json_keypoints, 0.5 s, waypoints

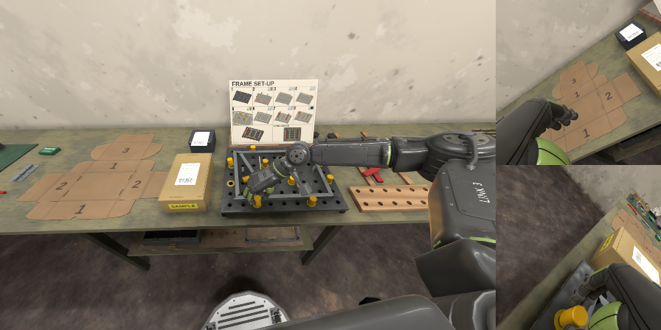R 416 -106 893, 6 3 -100, -3 100 3, 17, tips 15 31 124, 24 63 125, 6 64 125, -10 43 56, -22 41 51. L 303 431 1178, 0 0 -100, -100 0 0, 96, tips 15 12 123, 21 -106 124, 4 -106 125, -13 -107 122, -28 -104 102. Base. Head -10 45. Camera 101 -13 1390, 70 -12 -71, -18 -98 0
{"right": {"points": [408.3, -109.8, 1012.5, 416.2, -125.0, 892.2, 415.1, -87.6, 893.3], "thumb": [15.4, 31.4, 123.9], "index": [23.5, 63.3, 124.7], "middle": [6.3, 64.3, 124.7], "ring": [-9.8, 43.0, 55.7], "little": [-21.9, 41.5, 51.1]}, "left": {"points": [302.8, 431.3, 1298.2, 244.7, 431.3, 1178.2, 360.7, 431.4, 1178.1], "thumb": [15.1, 12.0, 123.1], "index": [21.1, -105.7, 124.2], "middle": [4.0, -106.2, 125.3], "ring": [-12.5, -106.9, 121.5], "little": [-28.1, -104.4, 102.2]}, "base": [0.0, 0.0, 0.000], "head": [-0.176, 0.784]}

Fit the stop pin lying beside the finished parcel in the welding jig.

{"right": {"points": [408.8, -109.8, 1005.7, 416.5, -117.6, 885.7, 415.9, -94.9, 886.3], "thumb": [16.4, 45.4, 119.8], "index": [22.5, 57.4, 122.8], "middle": [6.0, 57.2, 121.9], "ring": [-9.9, 43.3, 55.4], "little": [-21.4, 41.1, 51.1]}, "left": {"points": [302.5, 431.3, 1298.1, 244.6, 431.3, 1178.1, 360.6, 431.4, 1178.2]}, "base": [0.0, -0.2, 0.000], "head": [-0.175, 0.784]}
